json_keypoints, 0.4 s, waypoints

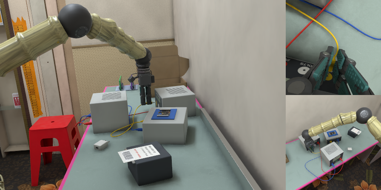R 899 -62 818, 0 0 -100, 29 96 0, 11. Base. Camera 317 -1342 1244, 39 88 -27, 90 -42 -8
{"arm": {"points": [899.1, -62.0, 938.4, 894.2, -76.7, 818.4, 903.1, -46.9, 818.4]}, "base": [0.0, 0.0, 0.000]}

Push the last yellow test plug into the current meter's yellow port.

{"arm": {"points": [901.7, -64.3, 938.0, 898.7, -73.7, 818.0, 904.4, -54.6, 818.1]}, "base": [0.1, 0.0, 0.000]}
